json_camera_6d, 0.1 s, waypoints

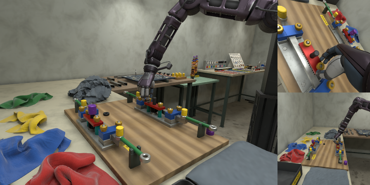R 46 26 793, 8 91 41, -52 39 -76, 26, tips 12 20 104, 20 59 106, 5 58 105, -9 34 56, -18 33 50. Base. Camera 319, 3 -97 -25
{"arm": {"position": [0.046, 0.026, 0.793], "rotation": [0.853, 0.154, -0.498, -0.516, 0.393, -0.761], "gripper": 0.026, "thumb": [0.012, 0.020, 0.104], "index": [0.020, 0.059, 0.106], "middle": [0.005, 0.058, 0.105], "ring": [-0.009, 0.034, 0.056], "little": [-0.018, 0.033, 0.050]}, "base": [0.000, 0.000, 0.000]}

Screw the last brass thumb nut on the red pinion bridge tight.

{"arm": {"position": [0.047, 0.026, 0.792], "rotation": [0.989, 0.061, -0.132, -0.145, 0.433, -0.889], "gripper": 0.025, "thumb": [0.012, 0.020, 0.104], "index": [0.020, 0.059, 0.106], "middle": [0.005, 0.058, 0.105], "ring": [-0.008, 0.034, 0.055], "little": [-0.017, 0.033, 0.050]}, "base": [0.000, 0.000, 0.000]}
